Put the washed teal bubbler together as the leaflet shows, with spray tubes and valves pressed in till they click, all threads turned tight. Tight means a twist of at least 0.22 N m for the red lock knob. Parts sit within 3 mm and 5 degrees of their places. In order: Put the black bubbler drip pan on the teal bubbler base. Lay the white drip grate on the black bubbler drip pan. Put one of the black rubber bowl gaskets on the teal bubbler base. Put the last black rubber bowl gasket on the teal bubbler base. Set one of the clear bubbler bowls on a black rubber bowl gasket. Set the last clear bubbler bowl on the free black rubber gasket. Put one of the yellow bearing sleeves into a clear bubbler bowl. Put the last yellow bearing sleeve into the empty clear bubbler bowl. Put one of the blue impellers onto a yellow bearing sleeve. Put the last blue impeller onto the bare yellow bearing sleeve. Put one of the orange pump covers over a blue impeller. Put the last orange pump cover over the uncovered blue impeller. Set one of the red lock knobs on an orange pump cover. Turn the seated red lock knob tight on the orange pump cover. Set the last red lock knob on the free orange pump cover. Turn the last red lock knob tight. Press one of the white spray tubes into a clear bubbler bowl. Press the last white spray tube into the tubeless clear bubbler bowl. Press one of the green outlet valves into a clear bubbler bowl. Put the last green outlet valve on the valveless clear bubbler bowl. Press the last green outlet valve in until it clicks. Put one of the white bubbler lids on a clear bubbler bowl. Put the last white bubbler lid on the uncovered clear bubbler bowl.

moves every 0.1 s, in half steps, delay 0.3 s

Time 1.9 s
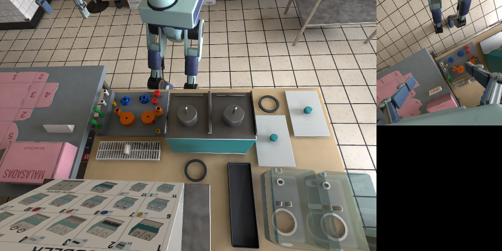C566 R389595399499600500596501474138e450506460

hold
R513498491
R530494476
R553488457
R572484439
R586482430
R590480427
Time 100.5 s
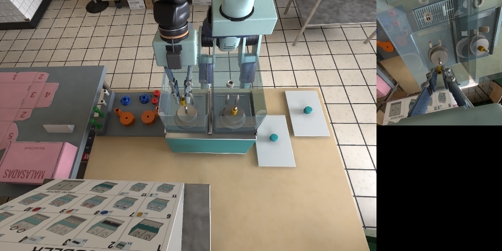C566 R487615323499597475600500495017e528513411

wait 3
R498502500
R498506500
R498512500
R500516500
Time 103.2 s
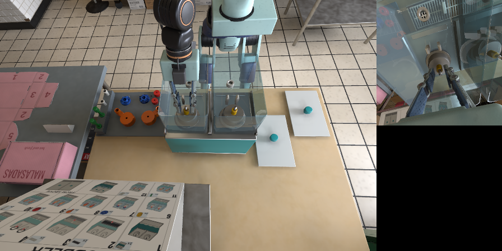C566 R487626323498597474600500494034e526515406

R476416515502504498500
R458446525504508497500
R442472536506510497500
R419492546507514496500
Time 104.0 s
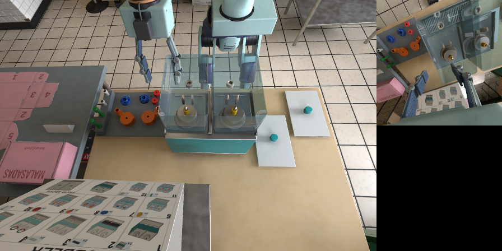C566 R471600333499598479599498484073e527512415

R432566538506512499500
R434584537506512499500
R434592539506512499500
R434594539506512499500
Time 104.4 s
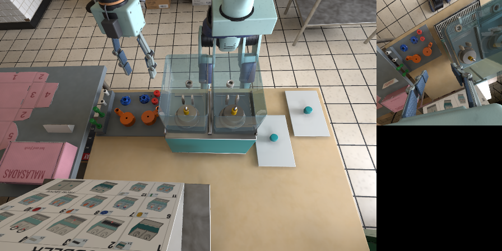C566 R453607344499599485596497474073e518515411

R436592537506512501500
R436592537506512501500
R436594539504512501500
R434594539504512501500
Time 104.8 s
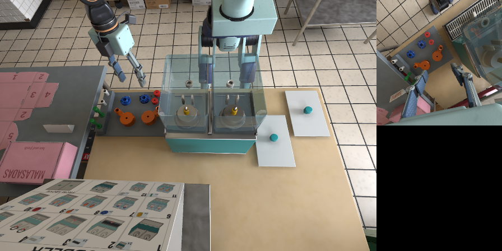C566 R440624351500599489594496466073e508522406

R434592537504510501500
R436590537506510501500e445568478
R436592539506512501500e446572482
R438592537504512501500e445574490
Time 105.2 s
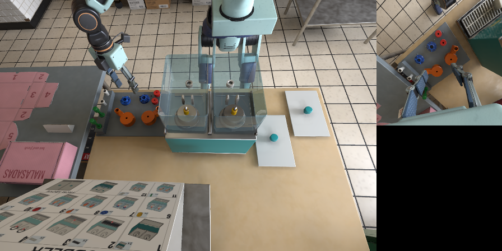C566 R424647361500600494590498457073e495533401

R440586536504510501500
R450570528504508501500
R463550520502506502500
R482524510500504502500
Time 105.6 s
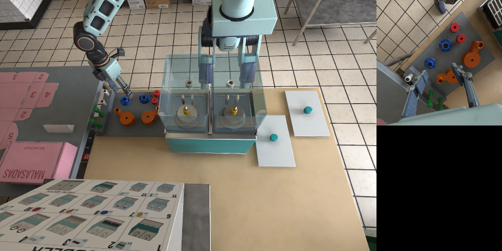C566 R410667369500600498586499449073e482549397

R494508503
hold
hold
hold
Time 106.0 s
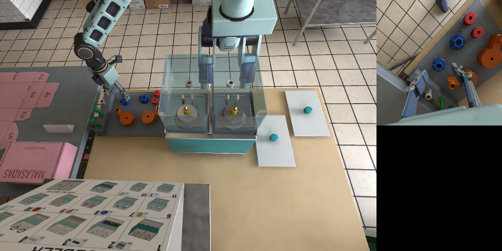C566 R404677373500600500584500446073e475561397

R500520502
R503538504
R501548504
R500542502
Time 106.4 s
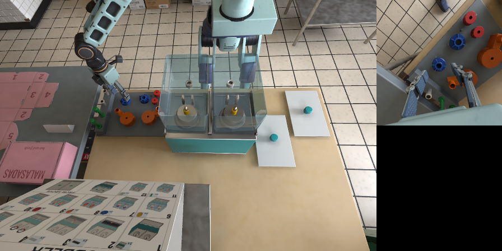C566 R404677373499600500584500446073e475560397

R500532500
R500522500
hold
hold
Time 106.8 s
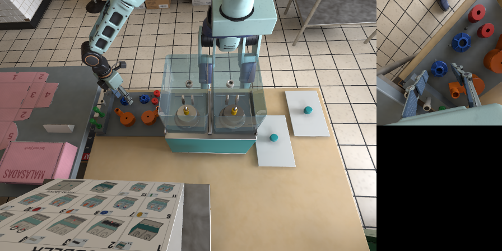C566 R404686373500600500584500446073e473566397

R500500500
hold
R500500500500500500460
R500500500500500500460
R500500500500500500460
R500500500500500500460
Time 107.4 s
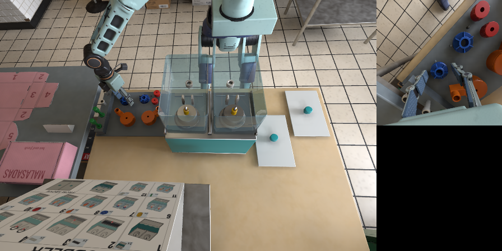C566 R404688373499600500584500446073e473567397

R500500500500500500460
R500500500500500500490
R500500500500500500490
R500500500500500500490
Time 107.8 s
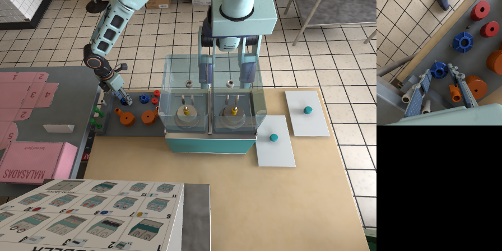C566 R404688373499600500584500446051e473567397

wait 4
R502480498
R507458495500498500500
R520434488502496500500
R537422480502494500500
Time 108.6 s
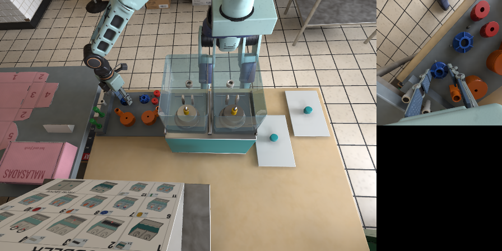C566 R404688373499600500584500446050e473567397

R549414470500492500500
R557412466500490498500
R560410462502490498500
R560410462502490498500
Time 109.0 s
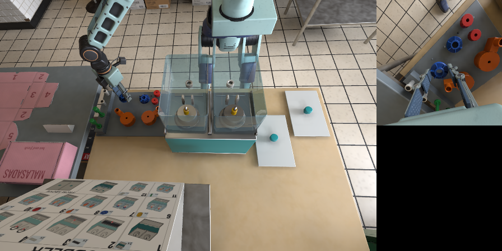C566 R409675371499600500586501448050e478557396

R560410464500488498500
R562410463500488498500
R562410463502488500500
R560412462502490500500
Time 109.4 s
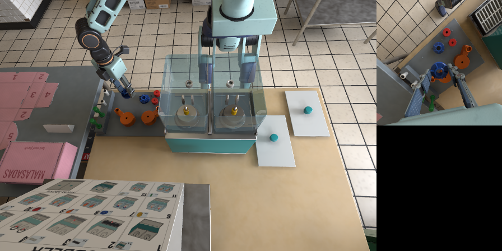C566 R421656363499600500589501455050e490541396

R560412464500490498500
R560410464500490498500e551466510
R560410464500488498500e549470509
R562410461500488498500e543472512
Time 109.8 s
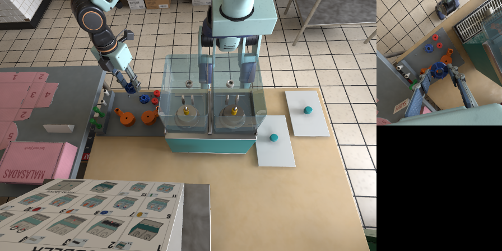C566 R434636355498600500593501463050e503529398

R560412464502490500500e535476513
R560416462502490500500e533480512
R562430461500488500500e530486506
R565448459500488498500
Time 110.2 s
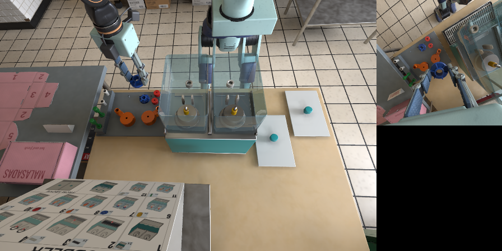C566 R448616347499600499596501471050e514522401

R576470452500486498500
R585488445500484500500
R583500447500486500500
R576512452500486498500
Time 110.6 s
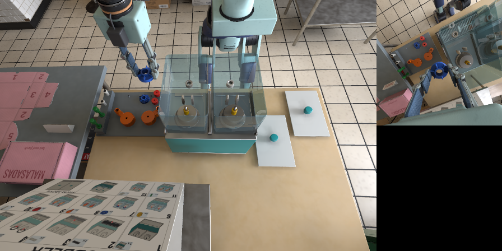C566 R460602339499600500597501478050e521519403

R558534464500490498500
R540554476500492500500
R527562482
R518562486498496500500
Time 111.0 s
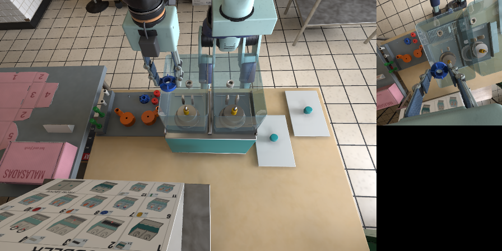C566 R479600327499600500599501490050e527518401

R515556491
R511544494
R507524496
hold
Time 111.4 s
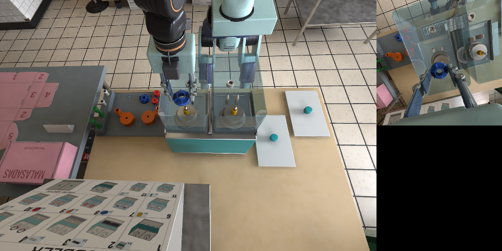C566 R486613323499600500600501494050e528520397

hold
hold
R498512500
R498524500
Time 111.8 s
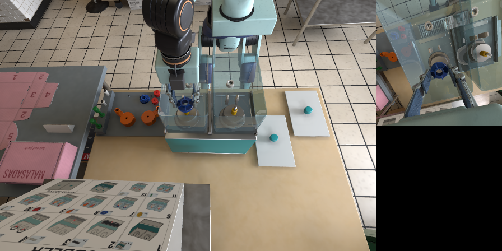C566 R488619322499600499600501495050e528521396

R500532500
R500528500
R500528500
R500528500
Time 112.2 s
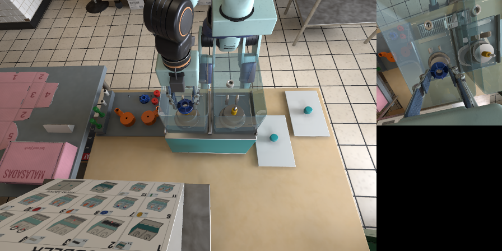C566 R488623322499600499600501494050e528522395

R500526500
R500524500
R500516500
hold
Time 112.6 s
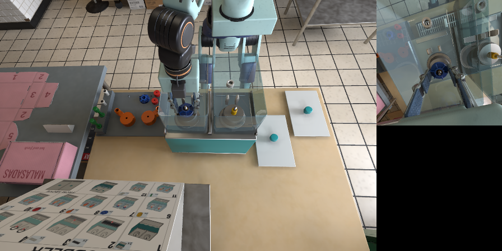C566 R488629322499600499600501495050e527523393

hold
R500500500500500500514
hold
hold
hold
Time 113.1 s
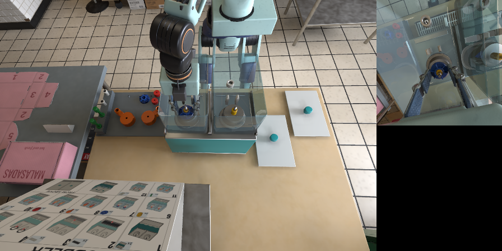C566 R488631322499600499600501494050e527524392

hold
hold
R498476502500500500508
R498448502
R498420502
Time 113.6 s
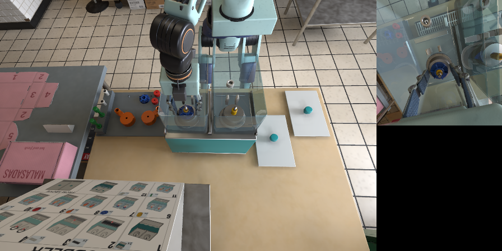C566 R488631322499600499600501494064e527524392

R496402503500502500500
R490398510502506500500
R483408518502512500500
R469436529500520498500
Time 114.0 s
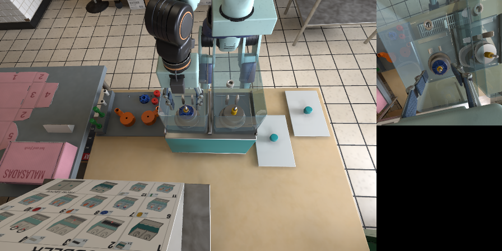C566 R487621322499600499600501494072e528521396

R455460541500530498500
R436482557502540500500
R424496568502548500500
R418504571500552500500
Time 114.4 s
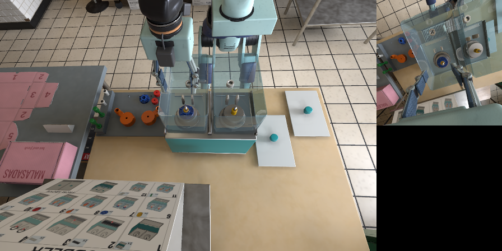C566 R484602326499600499599500485072e528518401

R417508574500554500500
R431518563500544500500
R445536550500536500500
R455562539502530500500
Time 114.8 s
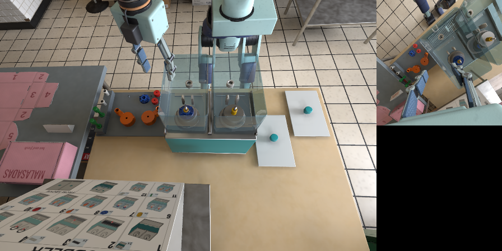C566 R468600340500600499588500452072e525516406

R458586537502526500500
R460600532500524502500
R460600532500524502500
R462602534500524502500
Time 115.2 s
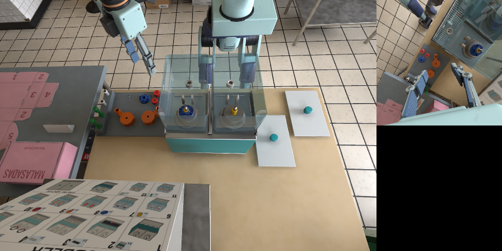C566 R455608352500600499570499429072e521517407

R462604534500524500500
R462602534500524500500
R461600532498524502500
R461600532498524502500
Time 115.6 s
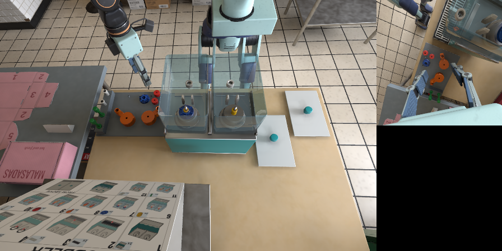C566 R446630359500600500556500417072e514522401

R462604534500524502500
R461600532500524500500
R465592529500522500500e453556479
R471578526500518502500
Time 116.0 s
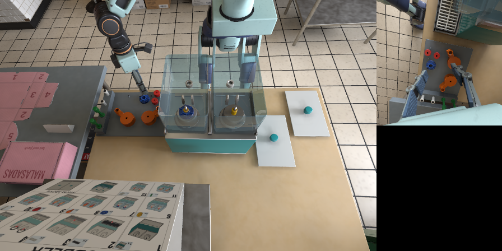C566 R438653366500600499540500408072e503531396

R479558518498514502500
R487526509
R496506503
hold
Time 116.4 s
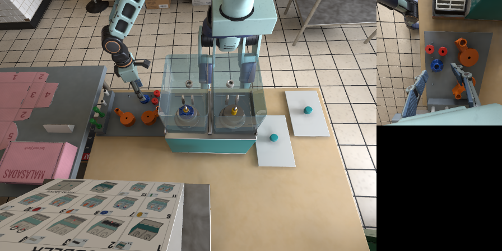C566 R430673373500600500524500403072e493544391

R502500500
R500502500
R500518502502500500500
R503536506
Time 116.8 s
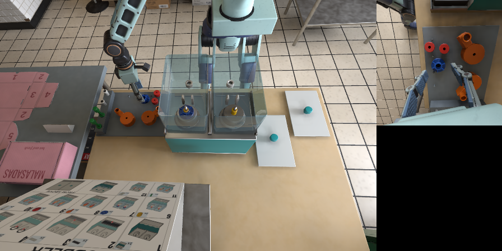C566 R429677374500600499521499402072e490546391

R503544504
R500542502
R498532500
R498522500
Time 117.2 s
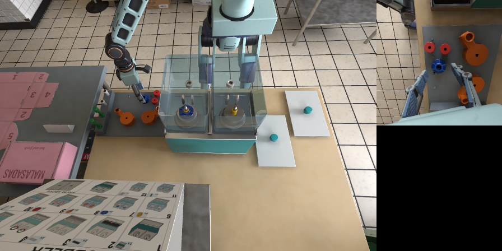C566 R429681375500600500521500402072e489548390

R500510500
hold
hold
hold
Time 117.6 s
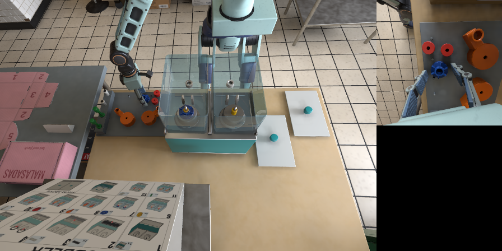C566 R429688375500600500521500402072e487553389

R500500500500500500460
R500500500500500500460
R500500500500500500460
R500500500500500500460
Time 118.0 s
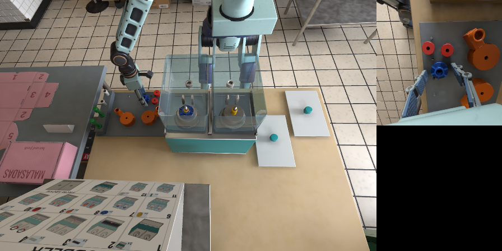C566 R429688375500600500521500402072e486553389

R500500500500500500460
R500500500500500500490
R500500500500500500490
R500500500500500500490
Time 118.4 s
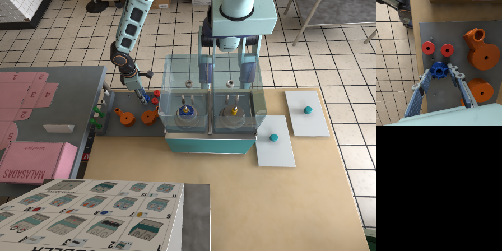C566 R429688375500600500521500402051e486553389

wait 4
R504480497500498500500
R507456496
R518428490500494500500
R528414486500490500500
R535402481502486500500
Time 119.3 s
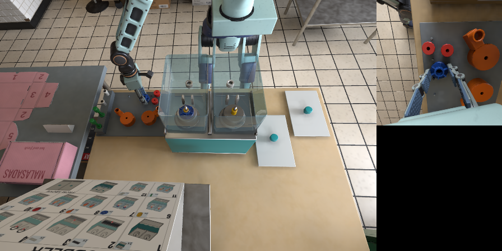C566 R429688375500600500521500402050e487552390

R539396480502484500500
R542392477502484500500
R541394480500486498500
R540394478500486498500
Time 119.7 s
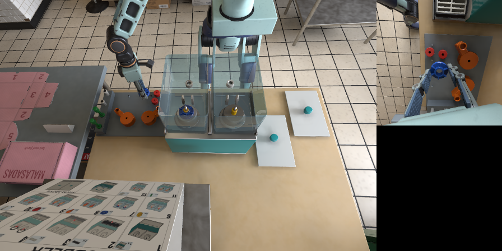C566 R435669372499600500529500404050e497539392

R540394478502484498500
R542392475502484498500
R540394478502484498500
R540394478500484500500
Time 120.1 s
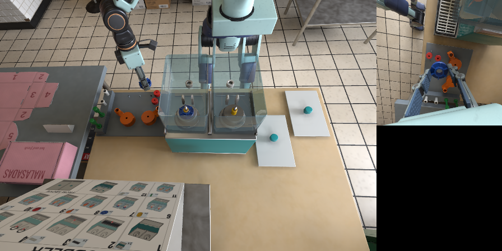C566 R443645367499600499539500408050e510525399

R540394478500484500500
R542394477500484500500
R544404475502484498500
R550432472502482498500
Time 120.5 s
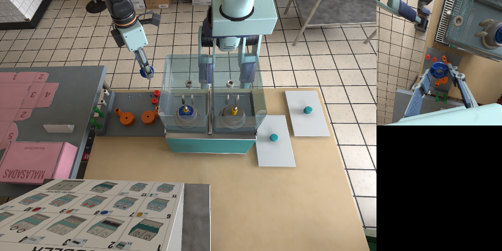C566 R453622362499600500550500413050e521516407

R559454466500478498500
R577478456500470500500
R590494448500464500500
R601502441500462500500
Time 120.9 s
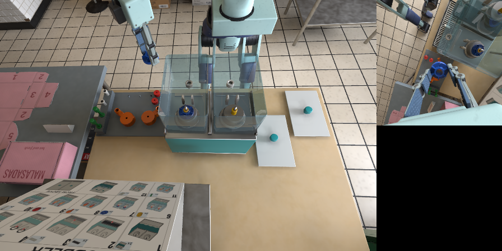C566 R462602357499600500560501420050e527512414

R601502441500462500500
R603502443500462498500
R599500444500462498500
R601500443500460498500
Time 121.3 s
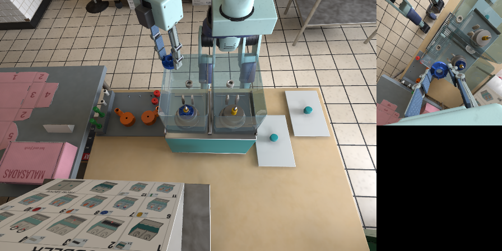C566 R481599346499600500578501438050e533510416

R601502441500462500500
R595506445500464500500
R586512450500468498500
R566530463500474498500
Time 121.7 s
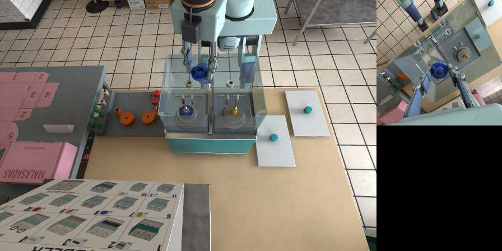C566 R503599334499600500593501463050e537510413

R546550473498482498500
R531564482498488498500
R520566488500492500500
R515558491500494500500
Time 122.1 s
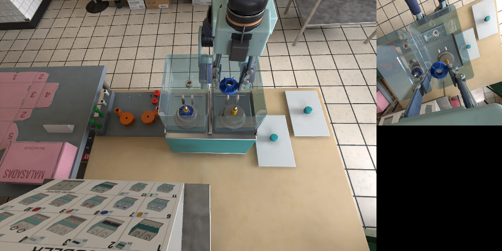C566 R522603323499600500599501486050e541513407

R513546493
R506524497498498500500
hold
R500500500
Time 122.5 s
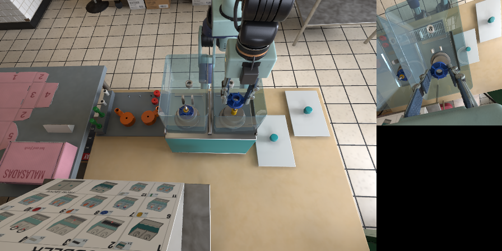C566 R527616320499600500600501494050e542516401

hold
R500502500
R500512500
R500522500
R500528500e506508489
